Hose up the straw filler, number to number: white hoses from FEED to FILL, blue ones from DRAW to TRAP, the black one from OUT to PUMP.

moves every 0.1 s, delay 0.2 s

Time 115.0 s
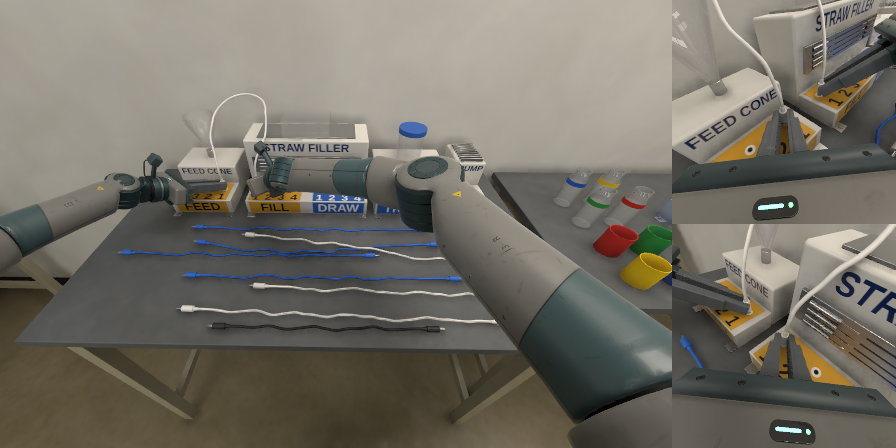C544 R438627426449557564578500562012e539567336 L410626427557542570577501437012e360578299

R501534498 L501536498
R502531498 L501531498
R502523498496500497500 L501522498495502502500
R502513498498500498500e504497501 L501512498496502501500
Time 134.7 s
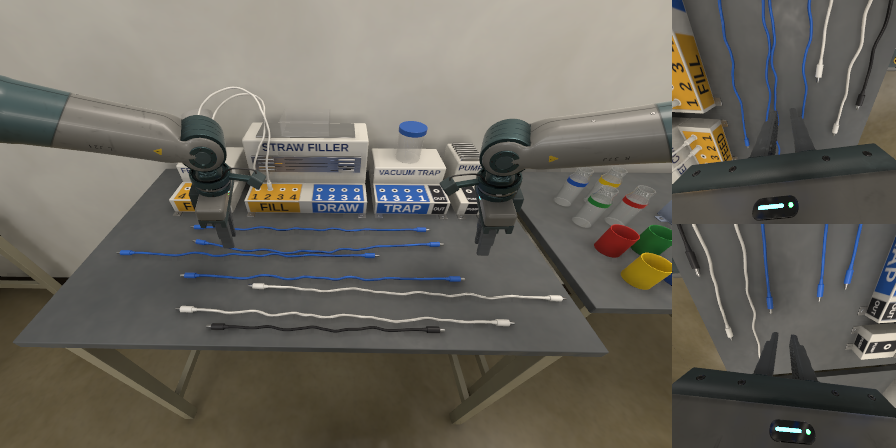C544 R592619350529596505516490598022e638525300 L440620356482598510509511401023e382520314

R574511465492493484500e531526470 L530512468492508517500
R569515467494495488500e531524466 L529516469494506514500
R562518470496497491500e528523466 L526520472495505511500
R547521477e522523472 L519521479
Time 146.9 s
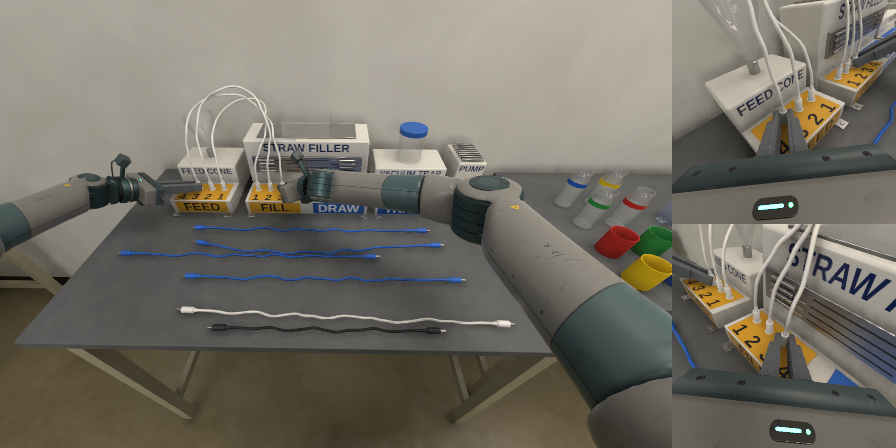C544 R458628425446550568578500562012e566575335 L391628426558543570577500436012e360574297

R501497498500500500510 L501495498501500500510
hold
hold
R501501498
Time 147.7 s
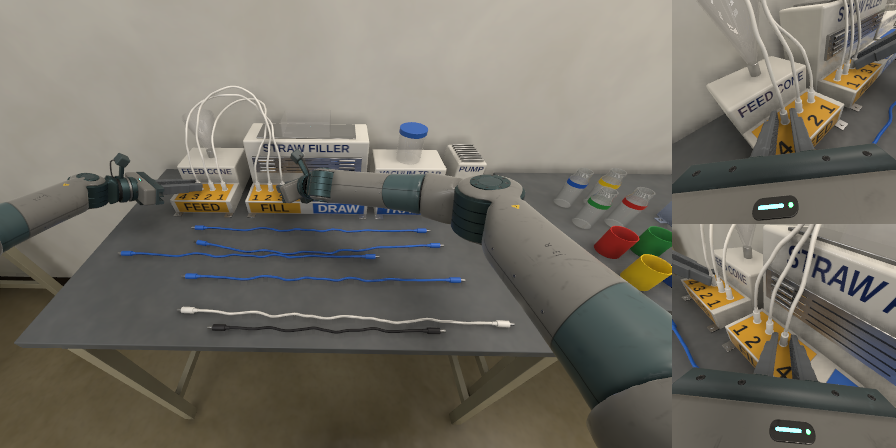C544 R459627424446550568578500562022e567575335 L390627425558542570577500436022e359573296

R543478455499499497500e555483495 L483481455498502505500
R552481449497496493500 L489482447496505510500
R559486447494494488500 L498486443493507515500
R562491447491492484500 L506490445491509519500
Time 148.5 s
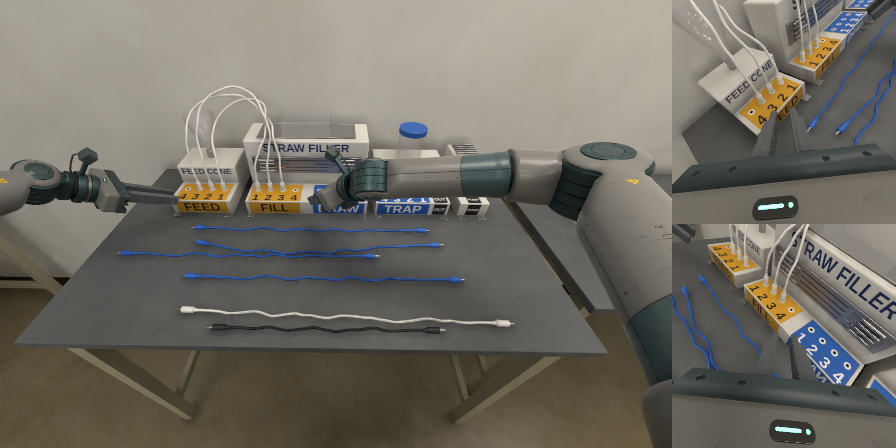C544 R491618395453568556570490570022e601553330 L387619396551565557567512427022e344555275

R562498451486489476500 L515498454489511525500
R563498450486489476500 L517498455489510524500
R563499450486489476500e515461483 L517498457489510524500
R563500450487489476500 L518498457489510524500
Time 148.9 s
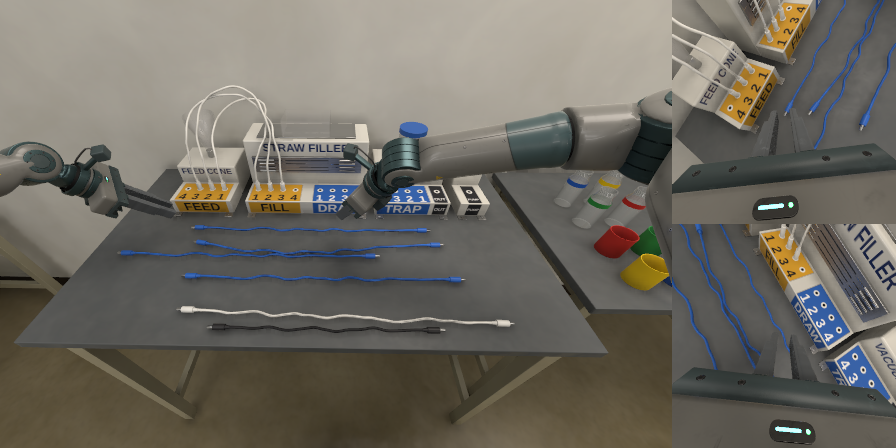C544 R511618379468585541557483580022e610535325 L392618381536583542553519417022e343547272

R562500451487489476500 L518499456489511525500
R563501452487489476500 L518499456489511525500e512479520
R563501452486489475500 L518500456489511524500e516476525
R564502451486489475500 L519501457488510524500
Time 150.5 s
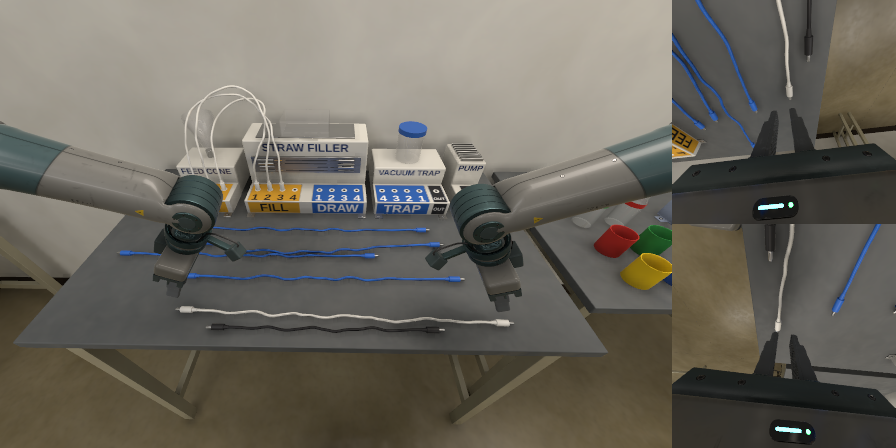C544 R589628320549587499504499600022e630529309 L416628327451587502497501400022e374531312

hold
hold
hold
R500499499
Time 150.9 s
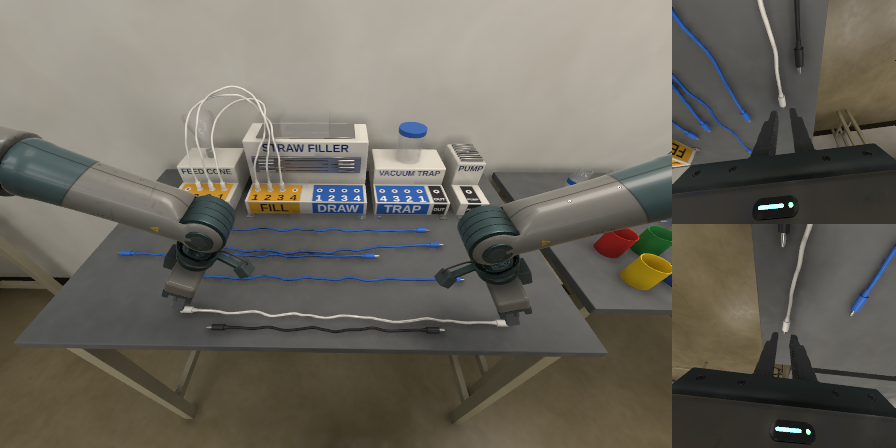C544 R592632318550587498505499600022e633535308 L417631325450586501497500400022e377533314

hold
R500500500 L499500500
hold
R499500500 L499500500
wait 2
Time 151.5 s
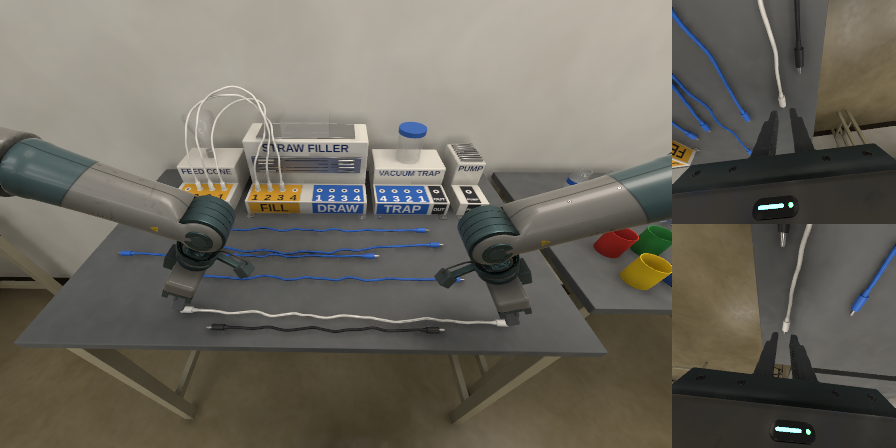C544 R592632318550587498505500600022e633535308 L417632325450587501497500400022e376534314

hold
R502507500500499500500 L498509499500501500500
R504515500 L497517499500502500500
R504522500 L497524499
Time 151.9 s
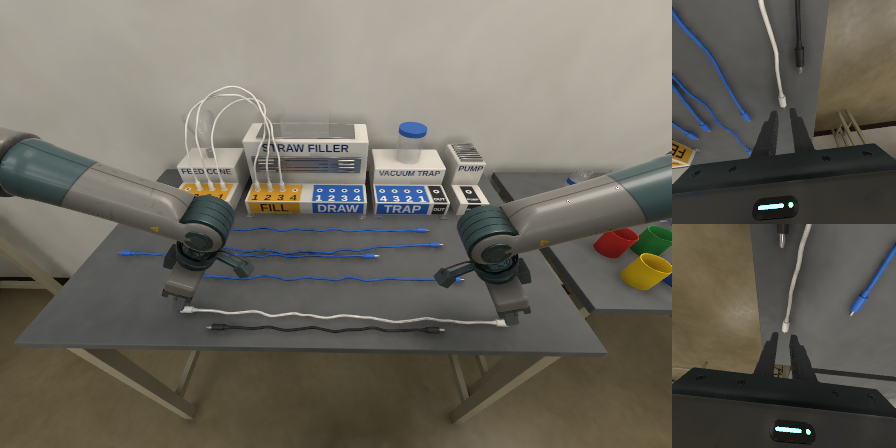C544 R592633318550587498504499600022e633536308 L417632325450587502497500400022e376534314

R503524500 L499525500
R501520499 L500521500
R500516499 L500516499e500516503
R500509499 Le499512501
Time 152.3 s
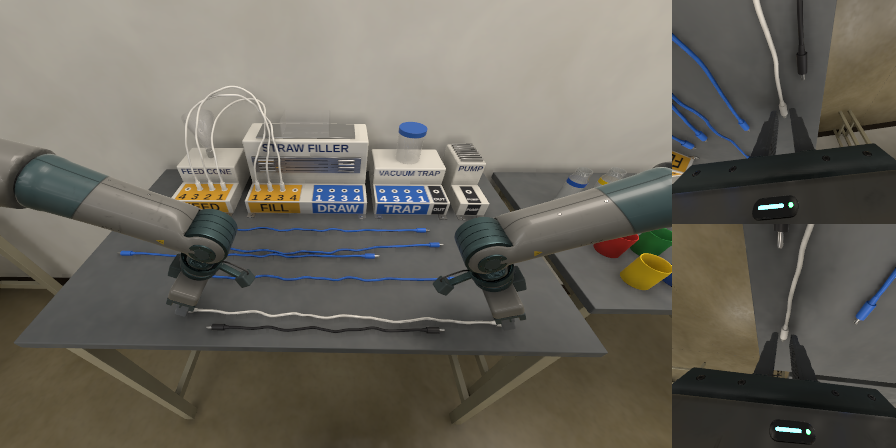C544 R593640318550587498504500600022e633541309 L416640325450586502496500400022e377540316

hold
R500502498500500500478 L499502498501500500478
hold
hold
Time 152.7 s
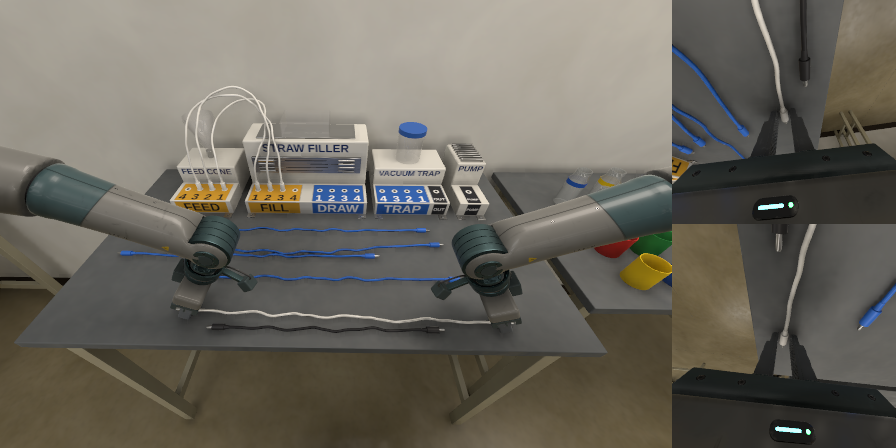C544 R593642318550587498504500600012e633542310 L416642326450586502495500400020e377542316

hold
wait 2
R500489500 L499489500
R500474500 L499475500500500499500
R498454500500502501500e504468489 L498454500500498499500
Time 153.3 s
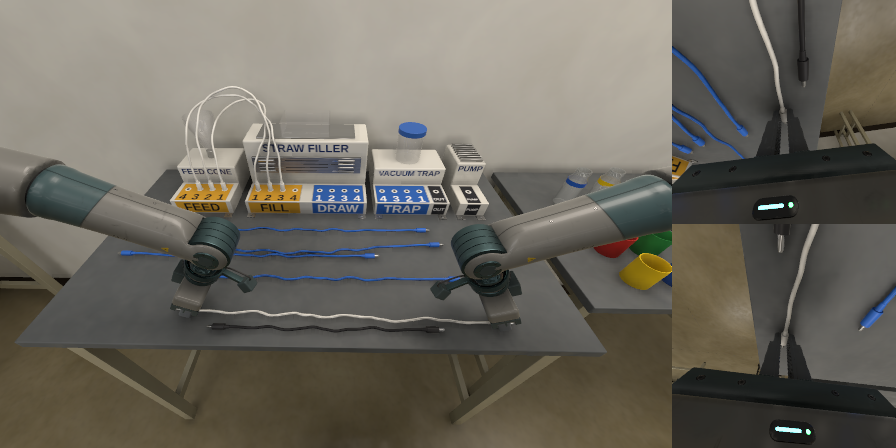C544 R593642319550586498504500600012e633542311 L416642326450586503495501400012e376542316

R495440498500506501500 L496440498500494498500
R487437500501515505500 L490437499500486495500e478463470
R479442503501523509500 L485442503500478491500
R471452508503528514500 L482452507501474486500
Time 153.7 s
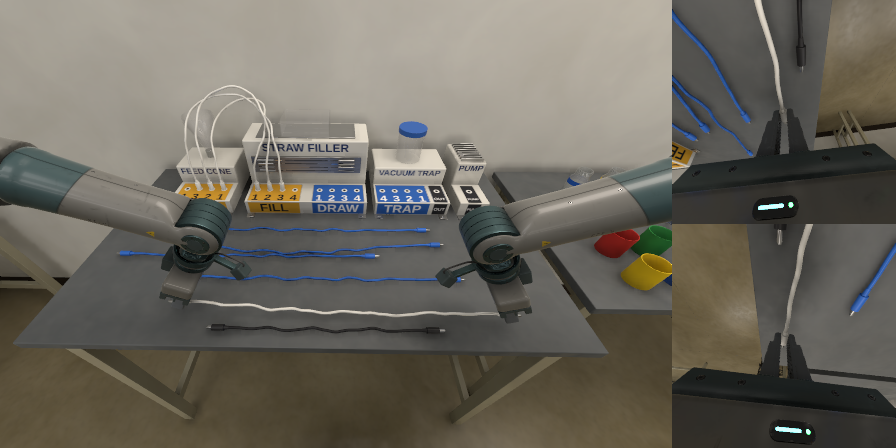C544 R592628318549587497507499600012e635531305 L416628325451587501499501400012e371532309

R465461512505529517500 L482461510503473483500
R458468514508528519500e507487487 L483468512506474480500
R453471516510528520500e505489490 L484472513508474479500
R449474518512527520500e503491493 L486474516510475479500
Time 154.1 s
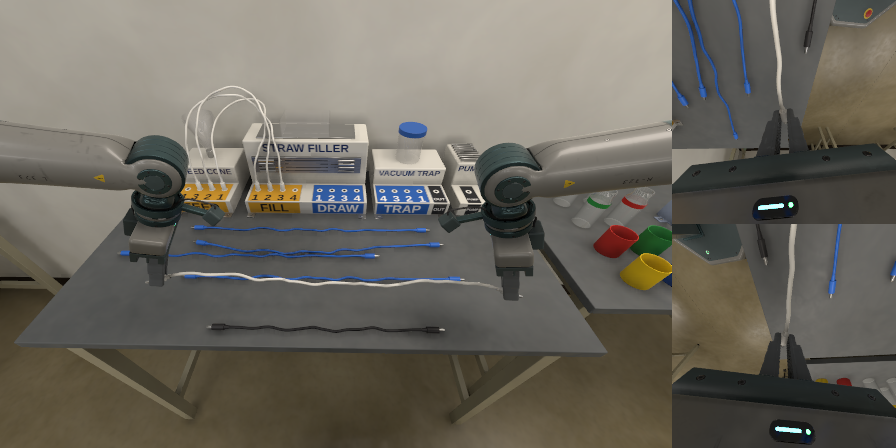C544 R582612321532594488537499593012e638524300 L410612328467594491528500404012e358528293

R447476521513526519500e499493498 L487476518511476480500
R445479522515525518500e496492501 L489478519512476481500
R443480523516524517500e491492506 L491479521513477482500
R441480524518522517500e487489508 L491481521515479482500
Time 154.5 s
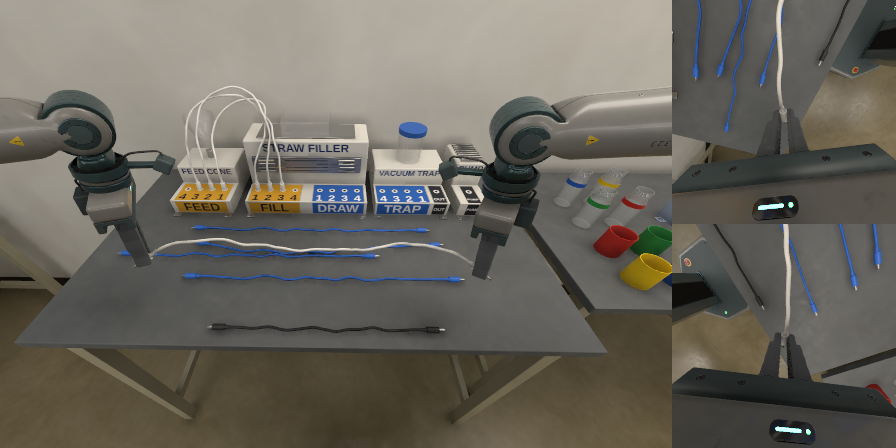C544 R566604328508600495564499577012e637521299 L405604334493600496554500416012e347533277

R439480525519519517500e483489512 L489481523517482482500
R438481527521515517500e480490515 L486481524519486481500
R438482529523510517500e478493517 L482481525521490481500
R439484531525506517500 L477483528522494480500
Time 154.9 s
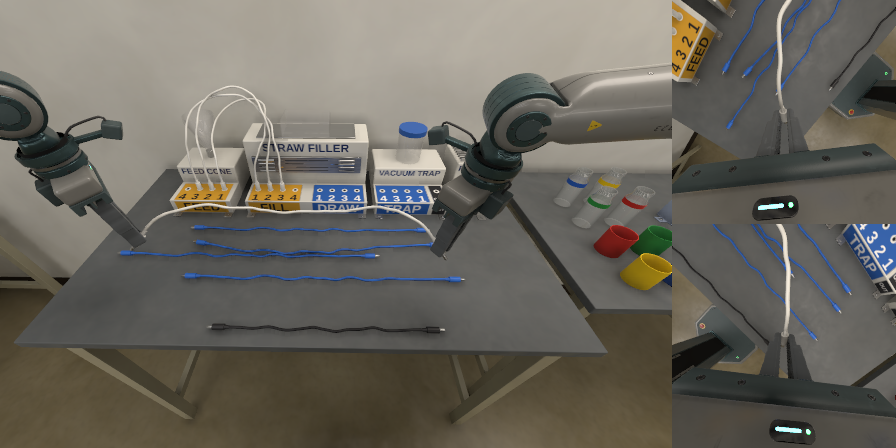C544 R546597336490598515581499558012e632517302 L402598341513598513572500431012e341539263

R439485533527502517500 L473484529524497480500
R437486534527501516500 L472486530524499480500
R433488534526500516500e464519536 L472487531523499482500
R429490536522499514500e454522540 L473490533520499485500
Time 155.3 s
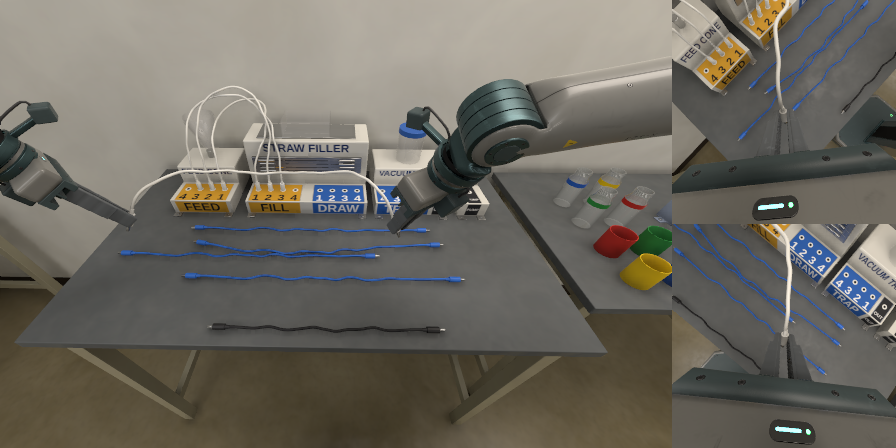C544 R526592347475587542586499552012e624517310 L394592351533587538577499436012e336550247

R428493539518499512500e447522540 L474492537516499488500
R430495544513499508500e442520538 L476495542512500492500
R432497549509500505500e439516534 L478497547507500495500
R437501555e440513529 L482500551
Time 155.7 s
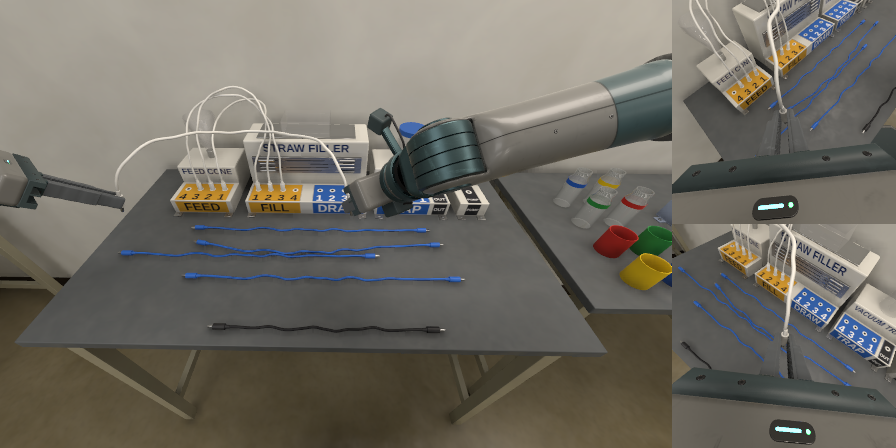C544 R502589359463570561585500552012e608523323 L385589362546570555577500436012e336553243

R442505559e442514524 L487504555502499499500
R449511562503500501500e447520521 L493509559502499499500
R455518564504500502500e451528519 L498516561503499498500
R465526568506500503500e460537517 L504524565505499497500
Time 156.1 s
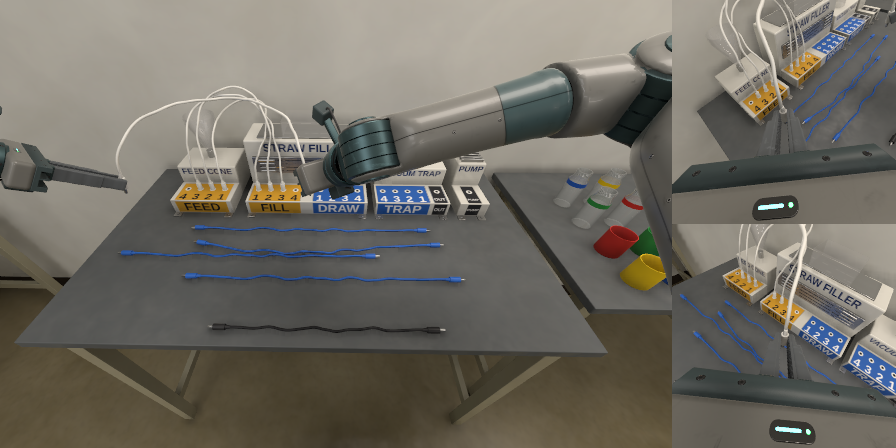C544 R481590377461566564586500552012e589527331 L379590379549565558577499436012e339547257

R474533571507499504500e466545515 L507532567506499496500
R485539572508499504500e475551512 L509538569507500496500
R493543571509500504500e479554509 L509541568507499495500
R499545565509500504500e481557507 L507543562507499495500
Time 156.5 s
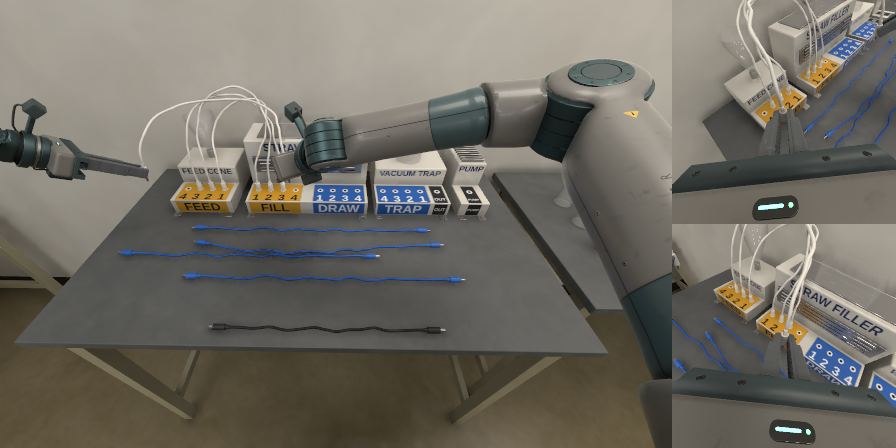C544 R469598399458561567585501552012e577539336 L379599401551561561577499436012e346548278

R502544555509500504500 L505543553507499495500
R504540539507500503500 L503540537506499496500
R504535524505500502500e490540500 L503534522505499497500
R503523511e491526500 L503521509
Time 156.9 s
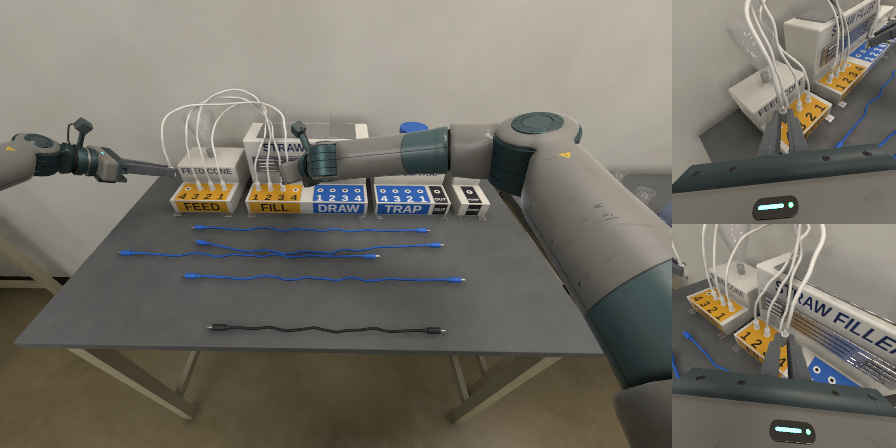C544 R467613420455553572585501552012e572556337 L381613421555553565577500436012e357561295

Re493513500 L502510502
hold
R502500499501500500500
hold
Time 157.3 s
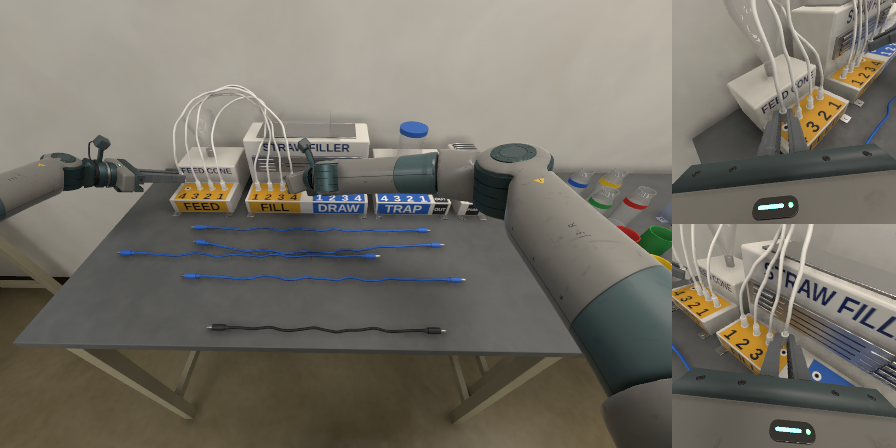C544 R467620424455550574585500552012e571562337 L381620425555550567577500437012e359566298

L502498499
hold
hold
hold
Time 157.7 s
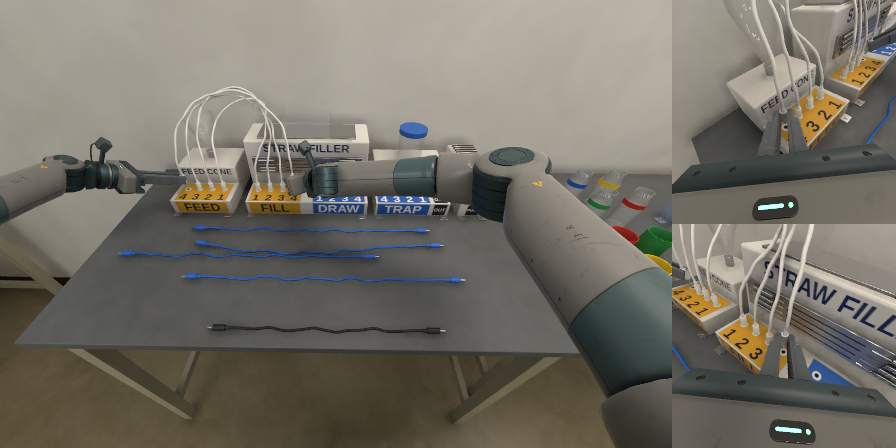C544 R467621425455550574585500552012e571563337 L381621426555550567577500437012e360566298

R502498498 L502497498
L503496498
hold
hold
hold
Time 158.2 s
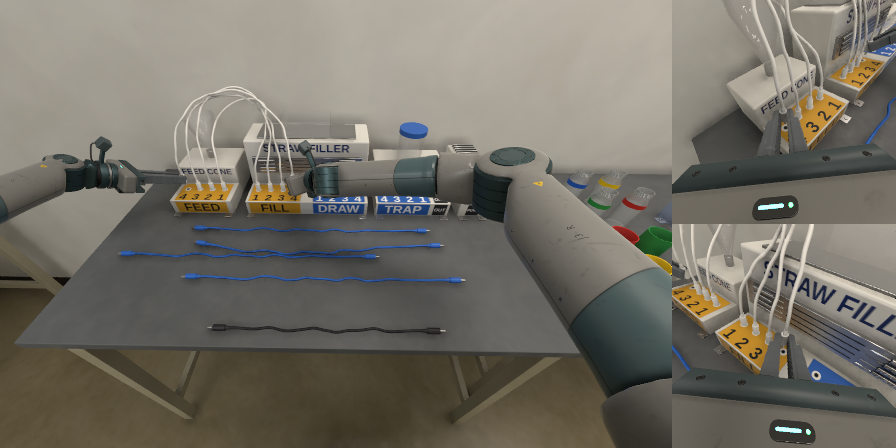C544 R467621424455550574585500552012e571563337 L381620425555550567577500437012e359566298

hold
R503503500 L500503499
R504507500 L499507500500501500500
R504511500 L499510500
R502512500 L500511500
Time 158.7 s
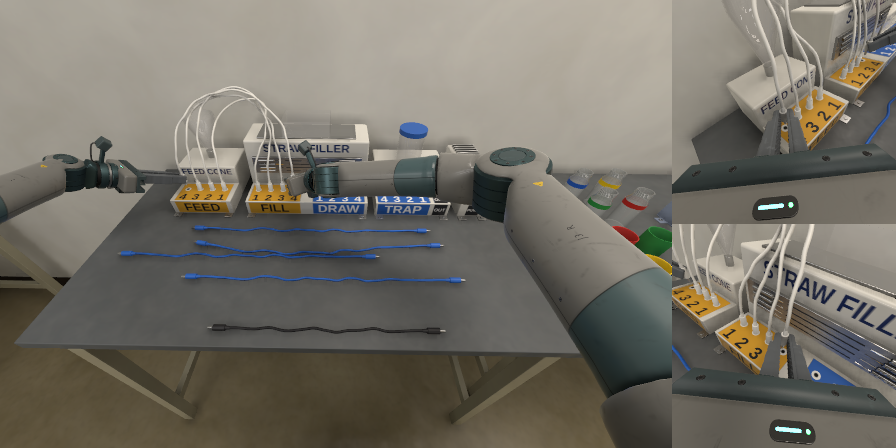C544 R468622425455550574585500552012e571564337 L381622426555550567577500436012e360567299

R501512500 L501511499
R501512499499500499500 L501512498499499501500
R501513498e491505501 L501512498
R501513498498501499500 L501512498498500502500
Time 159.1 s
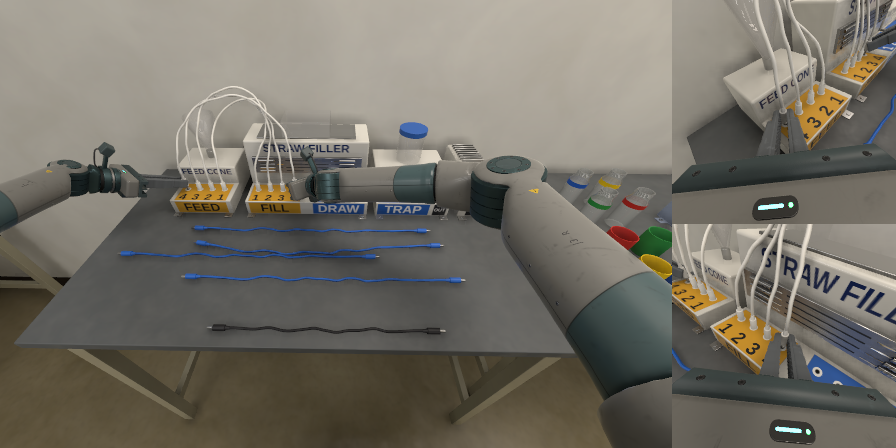C544 R468626425455550574585500552012e571568336 L381626426556550567577500436012e361569300

R501513498 L501512498
hold
R501509498498500499500 L501509498
hold
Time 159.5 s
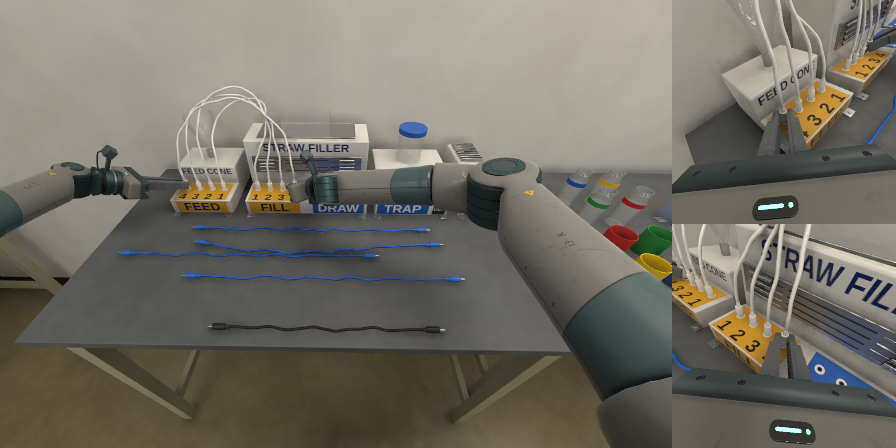C544 R468627426455550574586500552012e569568337 L380626427555550567577500436012e362570302

hold
R501515498496500498500 L501515498497500502500
R501522498495500497500 L501522498496500503500
R501529498494500497500 L501529498495500504500
R501535498493500496500 L501534498494501505500
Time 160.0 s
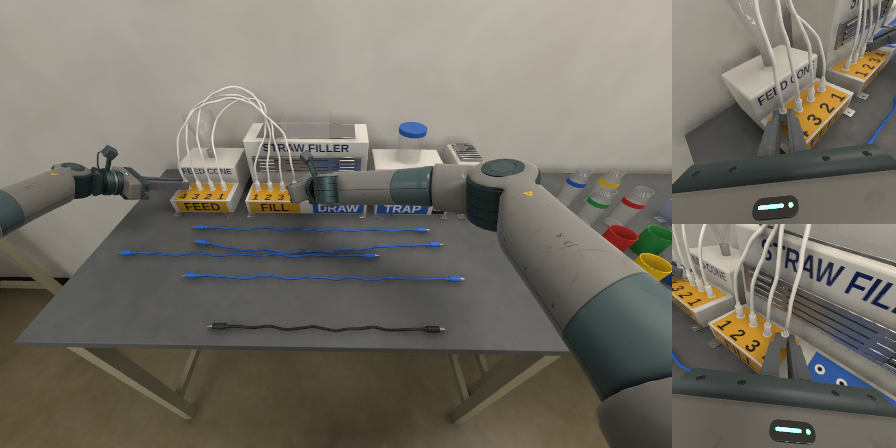C544 R467627426455550574585500552012e569568338 L380627427555550567577500436012e362571302

R501533498 L501532498494501504500
R501531499 L501531498
R501523499496500497500e496500500 L501522498495501503500e502498505
R501514499497500498500e501497500 L501513498496501502500
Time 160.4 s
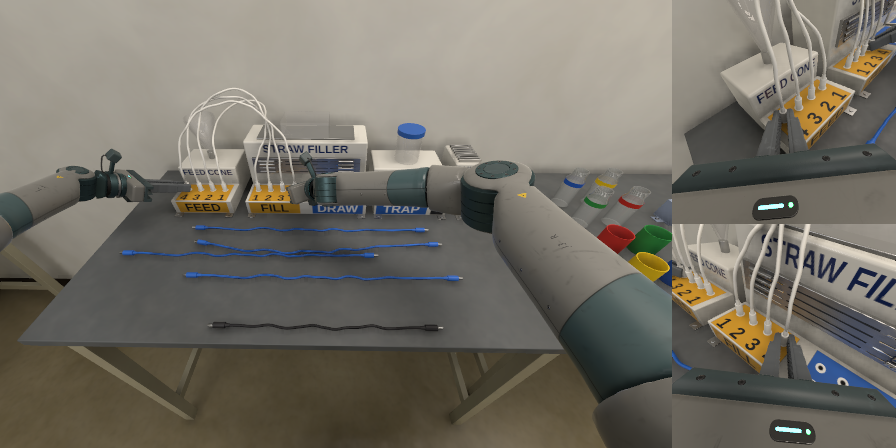C543 R467629429455551574585500552012e566570340 L379628429554550568578501437012e363573306

R501505499499500499500e504496500 L501504498497501501500
R501498499500500500500 L501497498499501500500
R501497499 L501496498
hold
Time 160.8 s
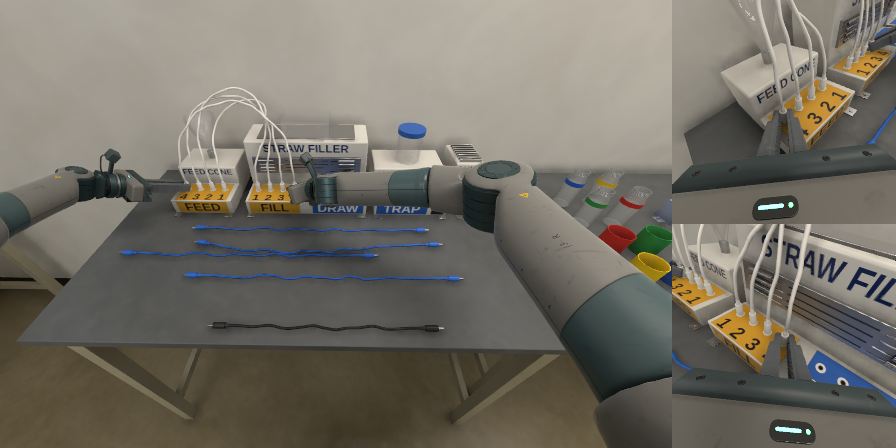C544 R468628427455550574585500552012e569569338 L380628428555550567577500437012e362571303

hold
hold
hold
R501497499501500501510 L501496498500500500510
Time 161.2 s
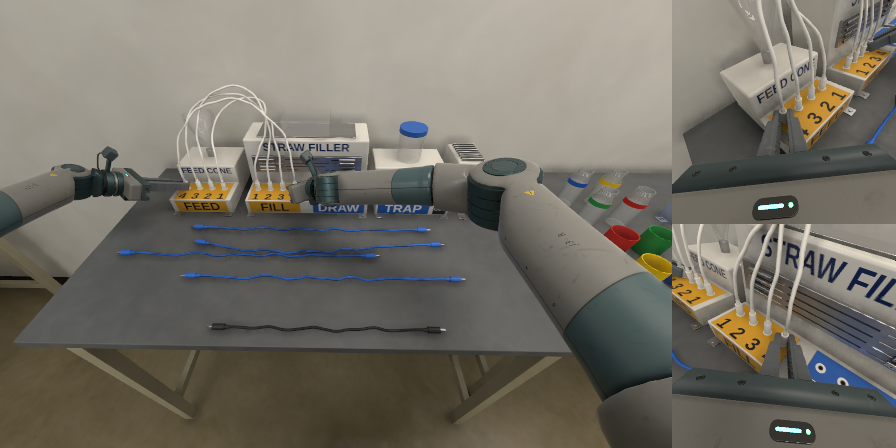C544 R468628425455551574585500552012e570568336 L381628426555550567577500436012e362569300

hold
hold
hold
R502499497 L501499498
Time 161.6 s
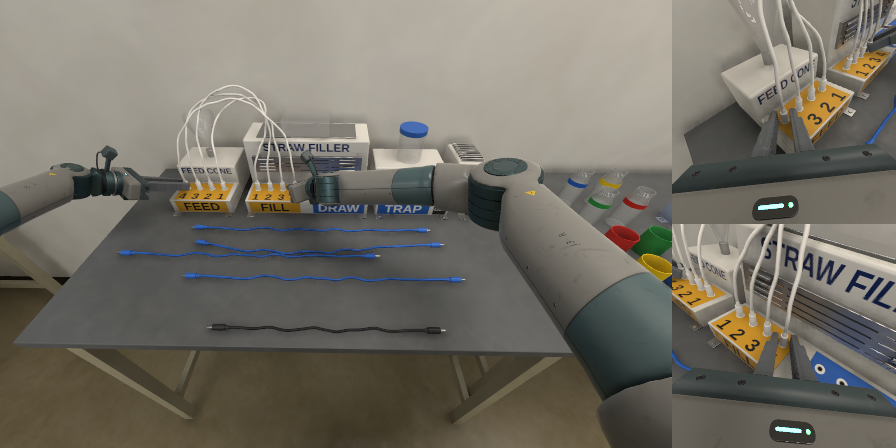C544 R468627425455550574585500552022e571568336 L381627426555550567577500436022e361569300

R507493489 L496494491
R514487480500500499500 L489487483500501501500
R526480468498498497500e533478498 L483480472498502505500
R538476461496496493500e542462496 L481476465496505511500
